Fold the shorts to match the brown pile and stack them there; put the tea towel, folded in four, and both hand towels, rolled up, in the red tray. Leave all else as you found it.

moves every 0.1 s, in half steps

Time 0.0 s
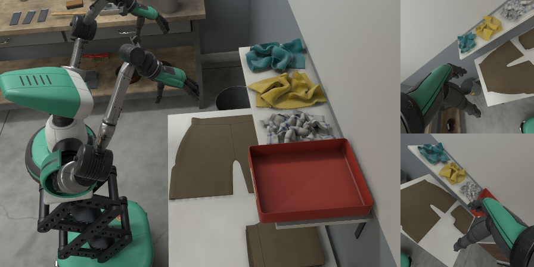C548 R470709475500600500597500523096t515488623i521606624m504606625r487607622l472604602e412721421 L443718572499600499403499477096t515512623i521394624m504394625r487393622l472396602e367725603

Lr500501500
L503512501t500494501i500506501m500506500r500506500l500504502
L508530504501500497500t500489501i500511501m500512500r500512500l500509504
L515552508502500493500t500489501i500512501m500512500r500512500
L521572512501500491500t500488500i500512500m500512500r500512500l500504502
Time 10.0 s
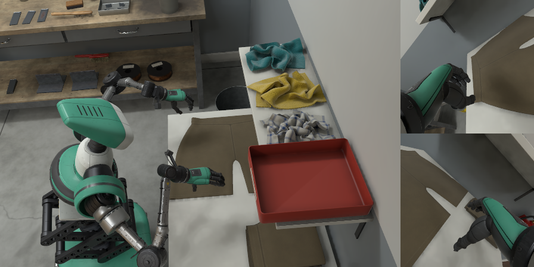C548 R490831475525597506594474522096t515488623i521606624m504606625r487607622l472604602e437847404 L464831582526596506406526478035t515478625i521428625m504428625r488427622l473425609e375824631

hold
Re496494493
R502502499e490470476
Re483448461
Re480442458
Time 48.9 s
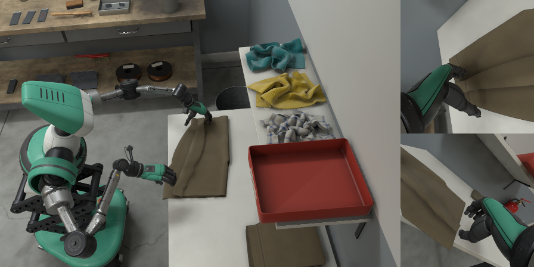C548 R446842489534594502594466506042t515518625i521575626m504576625r487575622l473578609e371835415 L478859587483599497403483486096t515512623i521394624m504394626r487393622l472396602e393833627

L487498498
L480500498
L474500498
L472500499
L474498498
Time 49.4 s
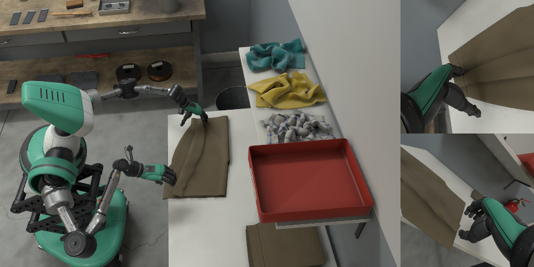C548 R446842490534594502594466506042t515518625i521575626m504576625r487575622l473578609e371835415 L472859586483599497402483486096t515512623i521394624m504394626r487393622l472396602e391834630

L474498498501498502500
L475500496
L477500493500494500500
L476498491500488500500
L477498487500486500500
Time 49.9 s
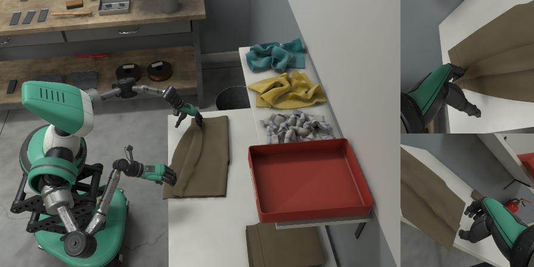C548 R446842490534594502594466506042t515518625i521575626m504576625r487575622l473578609e371835415 L466859584483599497404483479096t515512623i521394624m504394626r487393622l472396602e389835633

L477498482500486500500
L479500482500486500500
L481500481500486500500
L483500480
L487498479501496502500
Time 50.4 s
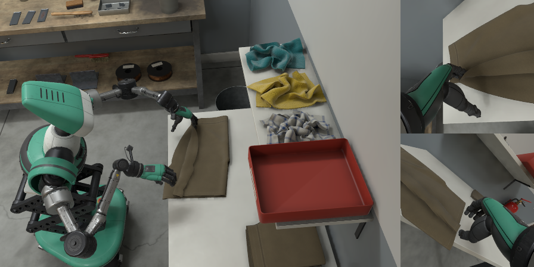C548 R446842489534594502594466506042t515518625i521575626m504576625r487575622l473578609e371835415 L461859579484599495406483469096t515512623i521394624m504394626r487393622l472396602e389836632

L488498477e506494494
L489498474
L489500474
L489500474
L491500473
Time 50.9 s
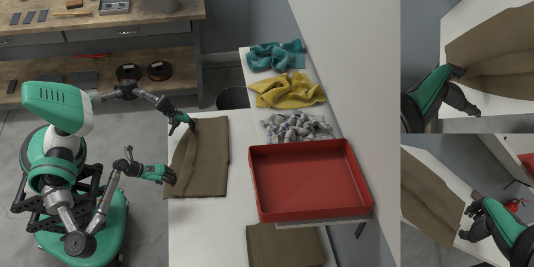C548 R446842490534594502594466506042t515518625i521575626m504576625r487575622l473578609e371835415 L458859572484599495407483468096t515512623i521394624m504394626r487393622l472396602e391836629

L493498473
L492498475
L492498475
L492500475
L492500475
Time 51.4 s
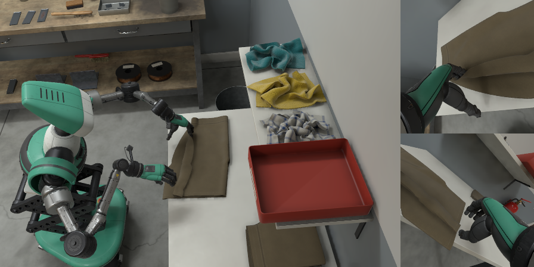C548 R446842490534594502594466506042t515518625i521575626m504576625r487575622l473578609e371835415 L456859566484599495407483468096t515512623i521394624m504394626r487393622l472396602e394836625

L491500473
L491498473
L494498475
L494498475
L494500475498500501500
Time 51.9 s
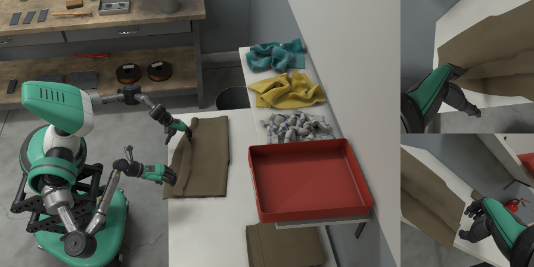C548 R446842489534594502594466506042t515518625i521575626m504576625r487575622l473578609e371835415 L454859559484599495407483469096t515512623i521394624m504394626r487393622l472396602e396837621

L492500475
L493500479e506490492
L497498484e505484496
L499498492
hold
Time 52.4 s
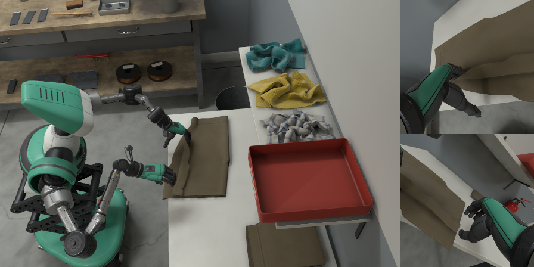C548 R446842489534594502594466506042t515518625i521575626m504576625r487575622l473578609e370835415 L453859554483598495407482469096t515512623i521394624m504394626r487393622l472396602e397835619

hold
hold
R499496492 L494500496500502500500
R502496482501498502500 L490500489
R504494469501496502500 L485500482501504497500
R506492462501496502500 L483498476501506497500e505488496
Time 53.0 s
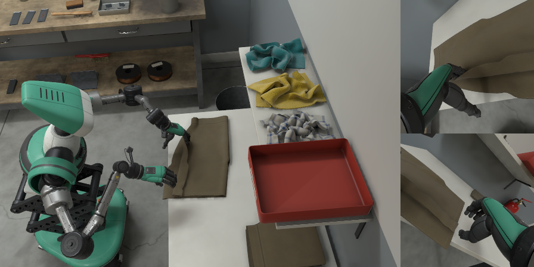C548 R447841486533594503594466507042t515518625i521575626m504576625r487575622l473578609e367834412 L452859552484599495406483470096t515512623i521394624m504394626r487393622l472396602e398835618

R507490458501496502500 L482498472500508500500e506478498
R505490458499496503500 L482500472500508500500e507484496
R505492458498496501500 L482500472500506500500
R507494459501496502500 L482500472499506498500
R507492459501494502500 L484498472499506498500
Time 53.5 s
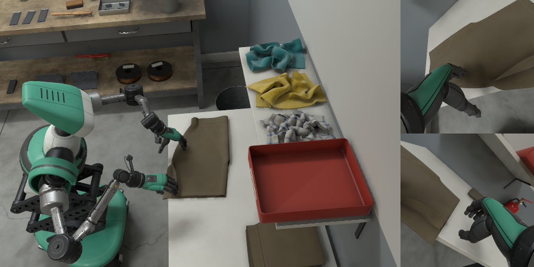C548 R448840476532595503594468511042t515518625i521575626m504576625r487575622l473578609e358829408 L448859545484599496404484476096t515512623i521394624m504394626r487393622l472396602e400832616

R505492458 L484500472500506500500
R505492458501496502500 L483500470500506500500
R507492458501496502500 L485500469500508500500e506488485
R507494458499496503500 L485502469500508500500e507476489
R505494458498496501500 L485500467499508498500e508482485
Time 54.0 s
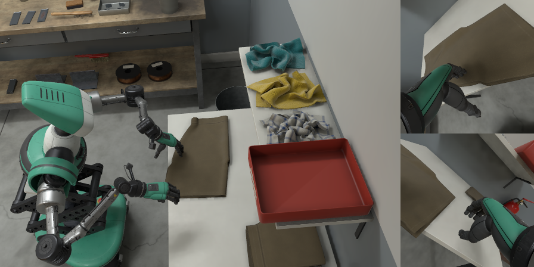C548 R450837464530595505594470515042t515518625i521575626m504576625r487575622l473578609e350824405 L443860536485599497403484483096t515512623i521394624m504394626r487393622l472396602e401830612

R506496460501494502500 L487500467499508498500e508494480
R507492458501496502500 L487498467499506498500
R507494458501496502500 L486500465500506500500
R507494458498496501500 L486500465500508500500
R505496458498496501500 L488500466499508498500
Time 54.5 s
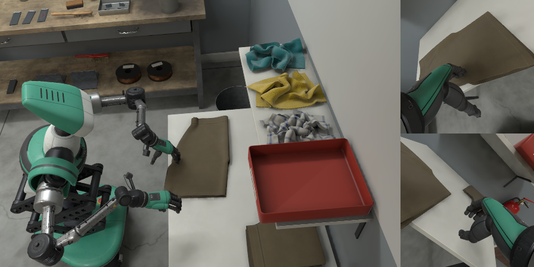C548 R452836453528596506594471519042t515518625i521575626m504576625r487575622l473578609e345821404 L440860527485599498402485489096t515512623i521394624m504394626r487393622l472396602e404830605

R506496460499496503500 L488500466499508498500
R507496459501496502500 L488500466500508500500
R507496458501494502500 L490500465500510500500
R504496456 L490500465500510500500
R505494458500496500500 L490500465499510498500
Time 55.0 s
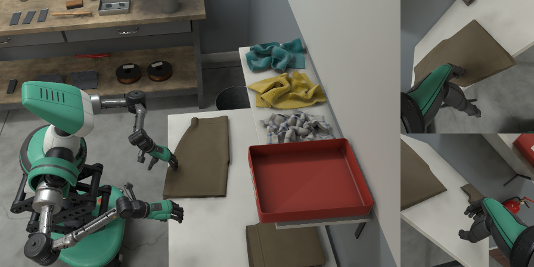C548 R454835441526596507593473523042t515518625i521575626m504576625r487575622l473578609e343819403 L437860518486599500401486497096t515512623i521394624m504394626r487393622l472396602e405830599

R507496458498496501500 L491498467499510498500e504480482
R507496458498496501500 L493500467500512500500e505468484
R507496458500494500500 L493500467500512500500e504478480
R507496458 L491500467500510500500e503492478
R506498460501496502500 L493498467500510500500
